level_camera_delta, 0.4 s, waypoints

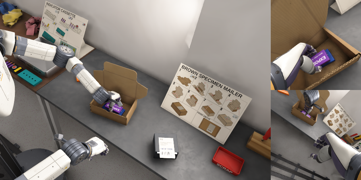R -122 952 494, -1 100 0, 56 0 83, 30, tips 15 24 124, 21 69 125, 4 70 125, -12 70 121, -28 72 110. L -55 1094 878, 0 100 1, -47 0 -88, 45, tips 15 -16 125, 21 -76 126, 4 -76 125, -13 -76 122, -27 -73 109. Base. Camera 1134, 5 73 68, 100 -6 0

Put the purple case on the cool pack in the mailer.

R500500500500500500501t500500500i500500500l500500500 L500506501500500500485t500485498i501507499m500504499r500502500l500500500 B500500500
